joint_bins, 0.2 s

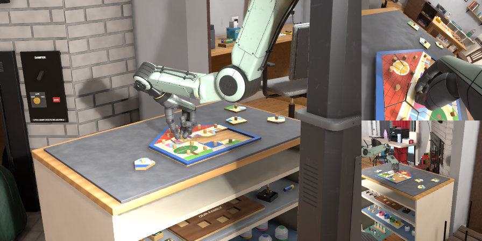R joints -20 17 76 -36 -104 103, 571 44 46, 0 0 -100, 2 -100 0, 3, tips 19 46 149, 30 67 150, 8 68 150, -13 49 76. Torso joints 797. Base. Camera -801 851 615, 82 -48 -31, -52 -85 -5

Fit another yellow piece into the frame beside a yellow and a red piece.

128 128 126 128 129 129 0 128 128 128 128 128 128 128 128 128 128 128 128 128 128 128 128
